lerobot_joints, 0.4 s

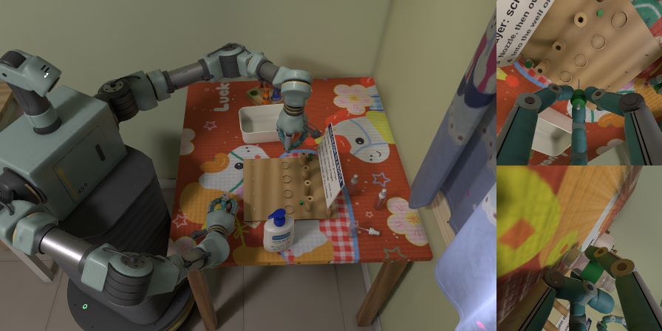R joints 87 1 -129 82 -147 -36 -117, 386 211 23, -36 84 -40, -14 37 92, 30, tips 0 29 103, 18 6 152, -19 7 152. L joints 93 58 -80 84 -135 130 -98, 512 415 172, -2 -2 -100, 21 -98 2, 15, tips 0 15 146, 15 -8 146, -12 -8 146. Torso joints 254. Base. Camera 828 -375 1102, -32 55 -77, 88 48 -3
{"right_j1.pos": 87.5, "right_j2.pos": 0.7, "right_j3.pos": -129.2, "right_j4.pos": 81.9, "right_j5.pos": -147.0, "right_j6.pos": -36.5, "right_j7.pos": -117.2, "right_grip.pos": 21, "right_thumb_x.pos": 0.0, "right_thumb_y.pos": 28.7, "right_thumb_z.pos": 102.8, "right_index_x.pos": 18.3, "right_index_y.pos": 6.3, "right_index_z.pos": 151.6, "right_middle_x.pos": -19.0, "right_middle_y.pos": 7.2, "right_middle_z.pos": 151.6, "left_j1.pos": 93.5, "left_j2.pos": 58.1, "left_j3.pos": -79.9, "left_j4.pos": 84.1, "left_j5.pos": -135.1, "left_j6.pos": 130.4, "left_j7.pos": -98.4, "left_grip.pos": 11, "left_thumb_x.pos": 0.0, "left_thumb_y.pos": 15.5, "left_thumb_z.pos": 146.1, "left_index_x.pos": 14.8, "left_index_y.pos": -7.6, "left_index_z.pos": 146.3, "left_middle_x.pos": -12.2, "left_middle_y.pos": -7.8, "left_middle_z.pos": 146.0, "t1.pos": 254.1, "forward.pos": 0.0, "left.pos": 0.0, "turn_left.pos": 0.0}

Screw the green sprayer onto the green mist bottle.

{"right_j1.pos": 87.5, "right_j2.pos": 0.5, "right_j3.pos": -129.4, "right_j4.pos": 81.8, "right_j5.pos": -147.1, "right_j6.pos": -36.2, "right_j7.pos": -117.1, "right_grip.pos": 10, "right_thumb_x.pos": 0.0, "right_thumb_y.pos": 28.3, "right_thumb_z.pos": 102.3, "right_index_x.pos": 0.6, "right_index_y.pos": 1.5, "right_index_z.pos": 144.6, "right_middle_x.pos": -1.1, "right_middle_y.pos": 1.7, "right_middle_z.pos": 145.0, "left_j1.pos": 87.1, "left_j2.pos": 55.7, "left_j3.pos": -67.2, "left_j4.pos": 95.0, "left_j5.pos": -143.9, "left_j6.pos": 144.3, "left_j7.pos": -41.1, "left_grip.pos": 0, "left_thumb_x.pos": 0.0, "left_thumb_y.pos": 7.0, "left_thumb_z.pos": 142.2, "left_index_x.pos": 4.2, "left_index_y.pos": -0.9, "left_index_z.pos": 140.7, "left_middle_x.pos": -2.9, "left_middle_y.pos": -2.4, "left_middle_z.pos": 140.8, "t1.pos": 253.6, "forward.pos": 0.1, "left.pos": 0.0, "turn_left.pos": 0.0}
